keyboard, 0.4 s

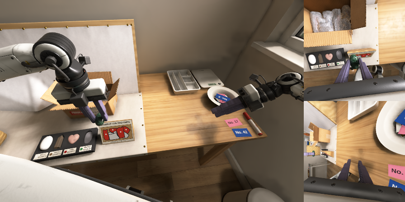R 307 438 320, -71 70 1, 70 71 -1, 30. L -203 367 243, 1 100 1, 98 -1 17, 34. Base. Head 15 48. Camera 530, 0 74 67, 100 0 0

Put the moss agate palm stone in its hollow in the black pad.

L> a79 f56 s11 x5
